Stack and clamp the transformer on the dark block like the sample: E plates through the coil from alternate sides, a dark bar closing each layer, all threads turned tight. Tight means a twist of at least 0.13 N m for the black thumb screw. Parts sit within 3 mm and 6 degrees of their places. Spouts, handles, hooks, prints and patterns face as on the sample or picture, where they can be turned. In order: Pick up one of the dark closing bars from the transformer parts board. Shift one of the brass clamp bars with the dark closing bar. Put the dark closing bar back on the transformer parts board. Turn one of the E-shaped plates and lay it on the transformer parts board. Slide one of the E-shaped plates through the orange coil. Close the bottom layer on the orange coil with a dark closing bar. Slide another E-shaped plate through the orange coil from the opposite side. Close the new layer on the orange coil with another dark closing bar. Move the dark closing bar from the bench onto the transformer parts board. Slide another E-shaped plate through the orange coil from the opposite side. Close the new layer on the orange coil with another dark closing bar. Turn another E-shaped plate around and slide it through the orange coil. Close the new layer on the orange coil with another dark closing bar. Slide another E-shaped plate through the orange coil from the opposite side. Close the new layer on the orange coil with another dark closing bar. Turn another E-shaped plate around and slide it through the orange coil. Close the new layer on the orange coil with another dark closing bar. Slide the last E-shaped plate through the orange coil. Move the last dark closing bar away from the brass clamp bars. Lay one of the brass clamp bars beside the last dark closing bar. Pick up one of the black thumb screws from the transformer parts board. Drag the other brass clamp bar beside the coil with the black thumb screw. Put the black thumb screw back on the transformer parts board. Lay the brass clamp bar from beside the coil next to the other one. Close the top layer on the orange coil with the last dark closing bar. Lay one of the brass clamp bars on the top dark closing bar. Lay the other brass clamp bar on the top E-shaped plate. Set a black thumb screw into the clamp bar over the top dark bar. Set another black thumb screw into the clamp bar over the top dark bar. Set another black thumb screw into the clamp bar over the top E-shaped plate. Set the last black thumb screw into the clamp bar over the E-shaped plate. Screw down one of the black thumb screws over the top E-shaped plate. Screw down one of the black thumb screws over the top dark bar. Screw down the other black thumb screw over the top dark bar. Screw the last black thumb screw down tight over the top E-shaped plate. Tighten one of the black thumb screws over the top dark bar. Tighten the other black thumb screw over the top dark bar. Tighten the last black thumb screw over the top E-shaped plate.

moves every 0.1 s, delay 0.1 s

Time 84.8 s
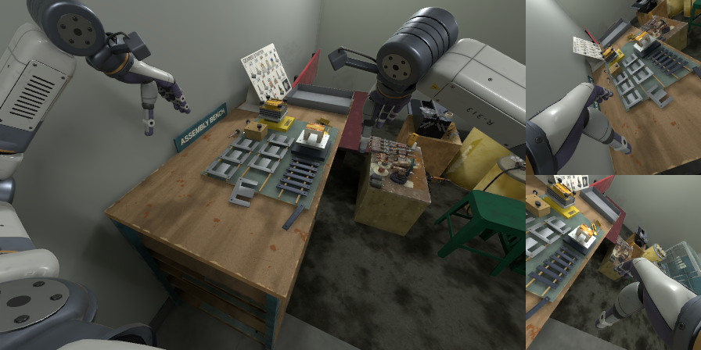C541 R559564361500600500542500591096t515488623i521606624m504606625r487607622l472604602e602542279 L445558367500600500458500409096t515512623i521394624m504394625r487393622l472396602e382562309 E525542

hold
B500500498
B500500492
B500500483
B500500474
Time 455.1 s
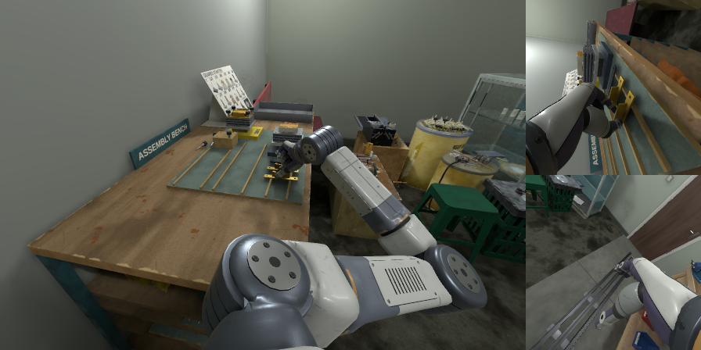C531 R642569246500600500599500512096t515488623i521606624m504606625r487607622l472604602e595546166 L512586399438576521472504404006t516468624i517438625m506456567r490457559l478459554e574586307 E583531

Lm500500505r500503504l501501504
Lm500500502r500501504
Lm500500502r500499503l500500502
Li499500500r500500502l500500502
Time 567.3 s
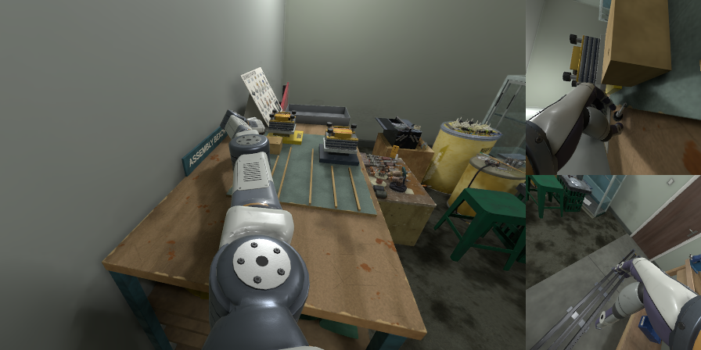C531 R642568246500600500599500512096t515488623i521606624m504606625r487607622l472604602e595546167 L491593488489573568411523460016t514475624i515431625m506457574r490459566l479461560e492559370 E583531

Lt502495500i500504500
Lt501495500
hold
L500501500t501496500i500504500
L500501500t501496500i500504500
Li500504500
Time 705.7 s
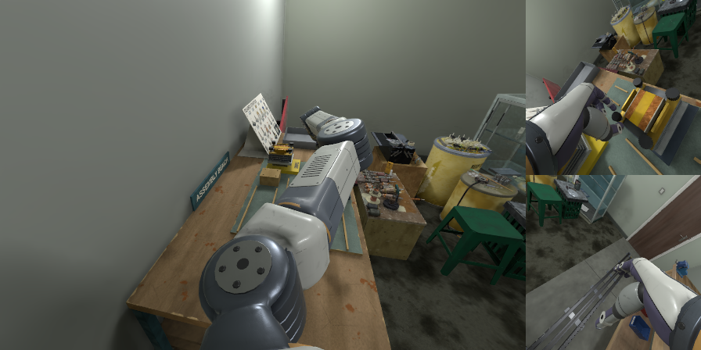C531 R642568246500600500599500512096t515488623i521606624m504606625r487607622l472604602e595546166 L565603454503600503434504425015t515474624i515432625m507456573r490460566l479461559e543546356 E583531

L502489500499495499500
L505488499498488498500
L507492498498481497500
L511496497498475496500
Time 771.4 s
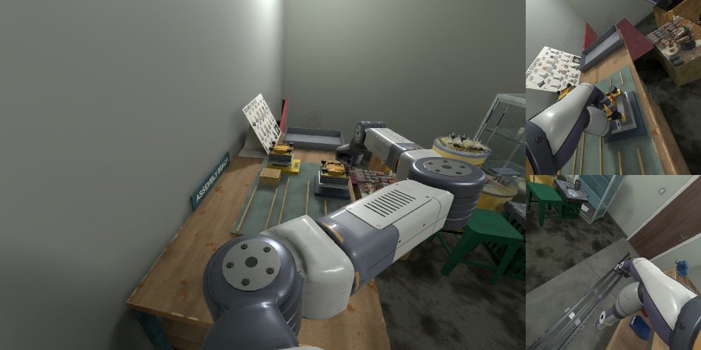C531 R642568246500600500599500512096t515488623i521606624m504606625r487607622l472604602e595546166 L583604432500600503497503400006t515467625i515436626m506457575r490460566l479461560e573551325 E583531

L500499500500530499500t502471487i506532485m500500497r500500497l501500497
L500499500500531500500t500474490i505528488m500500497r500500497
L500499499500532500500t497479492i504524491m500500497r500500497l501499497e482481520
L501499499500530500500t496476490i505526489m500500497r500500497
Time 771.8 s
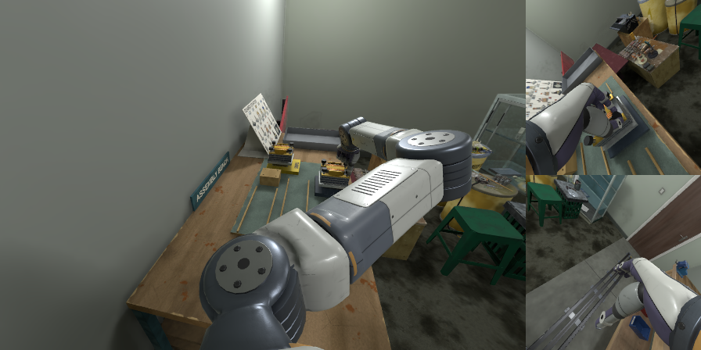C531 R642568246500600500599500512096t515488623i521606624m504606625r487607622l472604602e595546166 L583604432502600503458503409004t520466624i515439625m506456571r490460563l479461557e568541330 E583531

L501499499500519500500t495474488i506530486m500500497r500500497l500500498
L501499499500508500500t495472488i506531485m500500497r500499497l500500498
Lt493473488m500500497l500500498
Lm500500497r500499498l500499498
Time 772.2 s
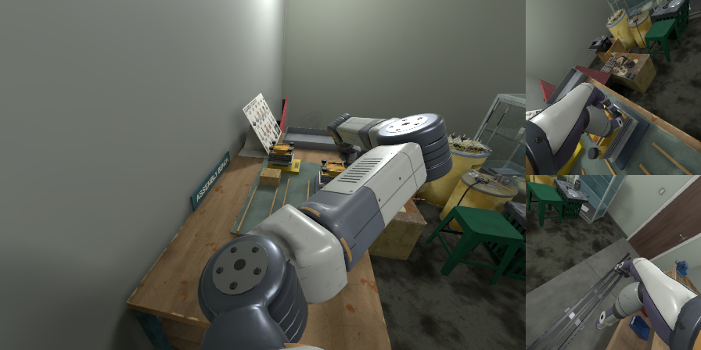C531 R642568246500600500599500512096t515488623i521606624m504606625r487607622l472604602e595546166 L583604432502600502435503424003t522465624i515438626m506456567r490460559l479460554e563537335 E583531

L502499499500502500500m500500497r499499498l500499498
L501499499500509500500
L501499499500517500500t492473488m500499498r499499499l500499499e488497513
L498500501500521501500
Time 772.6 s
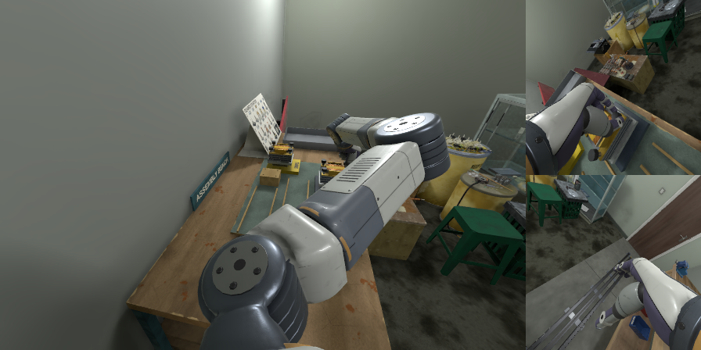C531 R642568246500600500599500512096t515488623i521606624m504606625r487607622l472604602e595546166 L583604432503600502431503428002t520465624i516440625m506456564r490458557l478459552e562537337 E583531

L498499501500520500500
L497499502500513500500
Lt495472487i504526487r500499499
hold
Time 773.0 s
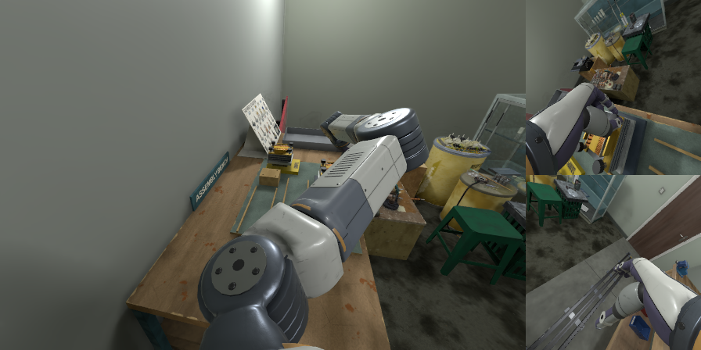C531 R642568246500600500599500512096t515488623i521606624m504606625r487607622l472604602e595546166 L583604431503600501415503448001t518465624i517443624m506455563r490458556l478458551e557537343 E583531

hold
Lt498486495i501510496
Lt503501500i499495501r500501500
L496500506501498501500t503503500i499493501
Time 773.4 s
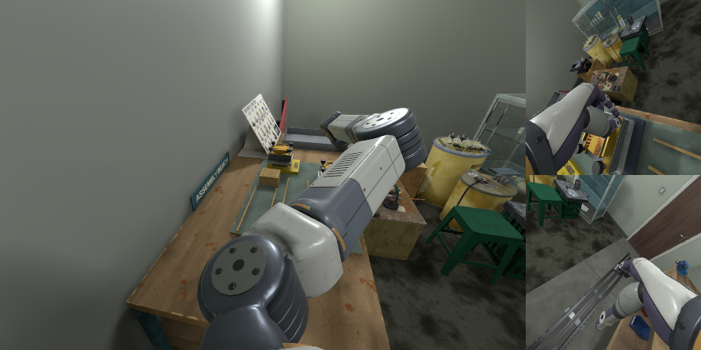C531 R642568246500600500599500512096t515488623i521606624m504606625r487607622l472604602e595546167 L584604431503600501414503449000t516464624i518448623m506455563r490457556l478458551e557537343 E583531

L496500505t501504500i498492501
L496500504501497501500t499507500i498489501m500501503r500501502l500501501
L497501502500494500500t497508500i498490501m500501507r500501503l501503503e502497497
L499501500500478500500t496506500i497491500m500502507r500501507l500501504
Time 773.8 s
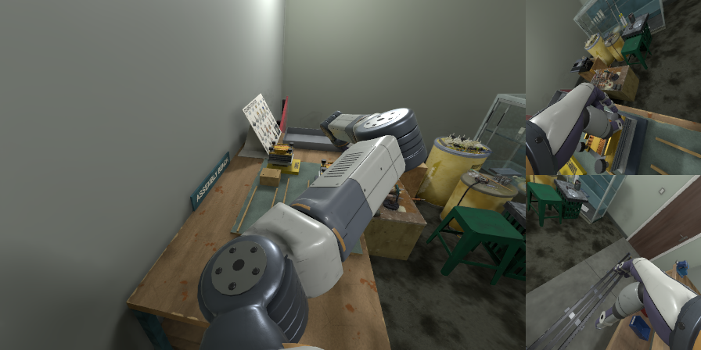C531 R642568246500600500599500512096t515488623i521606624m504606625r487607622l472604602e595546166 L583603432503600502415503448008t519470624i517438625m506455563r490458556l478459551e557537343 E583531

L500500499500462500500t498502500i499497500m500501507l500501503
L501499498500455501500i500501500m500500502l500500502e530509465
L501500499500455501500m500500502r500500502l500500503
L500500501500457500500m500500502r500500502
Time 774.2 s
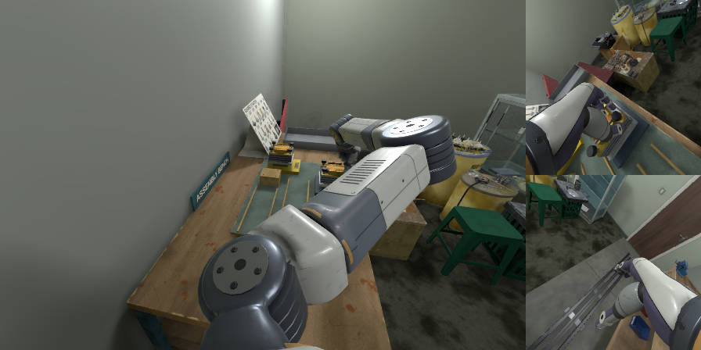C531 R642568246500600500599500512096t515488623i521606624m504606625r487607622l472604602e595546167 L583604432502600502446503416016t516475624i515430625m506457571r490460563l478460555e565538333 E583531

L500501501501459500500r500500502l501500503
L500500501501465501500r500500502
L501500500500479501500m500499502
L500500500500492500500l500500501
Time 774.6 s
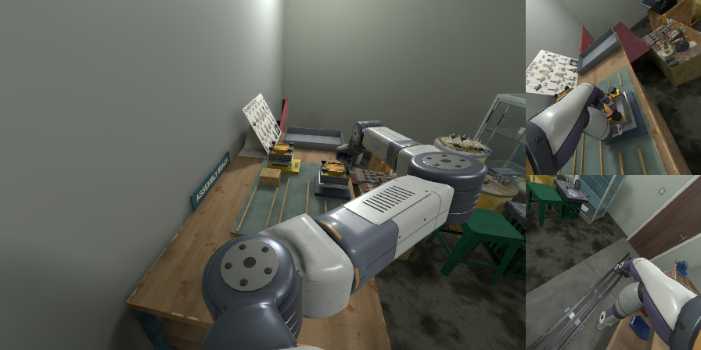C531 R642568246500600500599500512096t515488623i521606624m504606625r487607622l472604602e595546166 L583604432500600503500503400015t516475624i516432625m506457573r490460565l479461559e573551324 E583531

Lm500499501
hold
hold
Lt499499500
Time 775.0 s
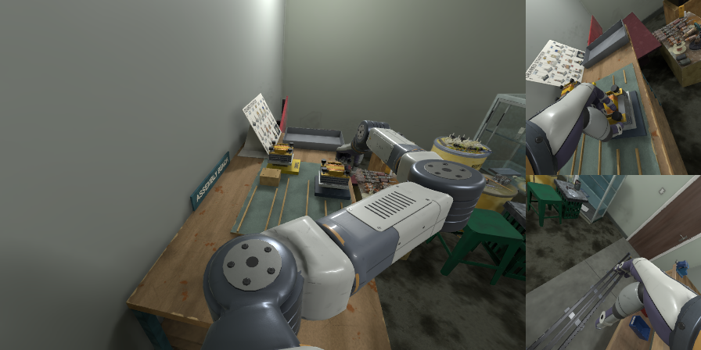C531 R642568246500600500599500512096t515488623i521606624m504606625r487607622l472604602e595546166 L583604432500600503507503400016t516475624i516432625m506456574r490460566l478461559e573553324 E583531

L501500500500501500500t499496500i499503500
hold
L500500500500502500500t500496500i500504500
Lt500497500i500504500
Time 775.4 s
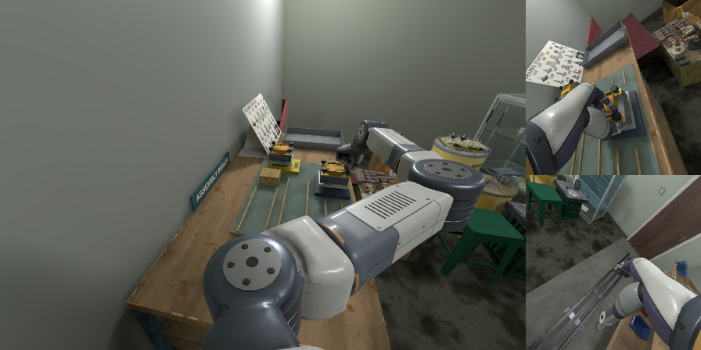C531 R642568246500600500599500512096t515488623i521606624m504606625r487607622l472604602e595546166 L583604432500600503506503400011t515471624i515434625m506456574r490460566l478461559e573553324 E583531

L500500500500502500500t500497500i500504500
L500500500500506500500t500497500i500499500e499491501
L500500500500511500500t500497500i500499500
L500500500500519500500t500501500i500502500
